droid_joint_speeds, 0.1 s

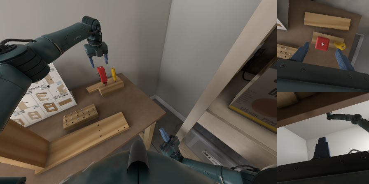R joints 15 34 -80 71 -137 -92 -13, 349 -132 16, 55 46 70, -64 77 -1, 0. L joints 99 19 -87 42 -102 93 -122, 669 244 258, 21 16 -96, 59 -81 0, 75. Torso joints 361. Base. Head 0 42. Camera 113 0 516, 74 0 -67, 0 -100 0

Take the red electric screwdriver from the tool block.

[0.00, 0.00, 0.00, 0.00, 0.00, 0.00, 0.00, 1.00, 0.00, 0.00, 0.00, 0.00, 0.00, 0.00, 0.00, 0.32, 0.000, 0.000, 0.000, 0.00, 0.00, 0.00]
